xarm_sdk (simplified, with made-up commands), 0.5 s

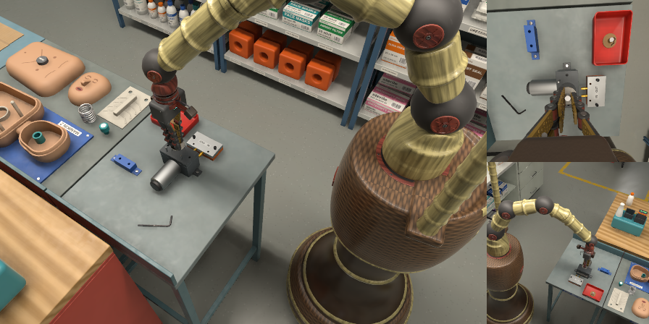R 665 128 123, 0 0 -100, -18 -98 0, 12. Base. Camera 198 716 1017, 23 -54 -81, -92 -39 -1
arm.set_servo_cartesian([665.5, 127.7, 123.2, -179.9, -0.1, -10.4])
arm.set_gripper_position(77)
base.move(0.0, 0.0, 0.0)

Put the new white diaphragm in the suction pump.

arm.set_servo_cartesian([661.1, 128.8, 115.3, -179.8, -0.1, -10.4])
arm.set_gripper_position(56)
